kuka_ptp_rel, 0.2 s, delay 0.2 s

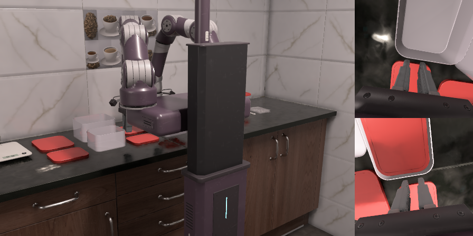R joints -12 29 40 90 -13 22 -65, 416 -130 921, 0 -9 -100, -100 0 0, 20. L joints -25 40 25 94 -11 23 -56, 416 43 920, 0 8 -100, 100 -1 0, 20. Torso joints 801. Base. Camera -1079 869 1411, 78 -58 -25, -60 -80 0

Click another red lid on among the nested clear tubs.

R: PTP_REL {A1 -0.05, A2 0.16, A3 0.17, A4 -0.20, A5 -0.57, A6 -0.18, A7 0.68}
L: PTP_REL {A1 0.04, A2 0.10, A3 0.21, A4 0.02, A5 -0.23, A6 -0.32, A7 0.21}
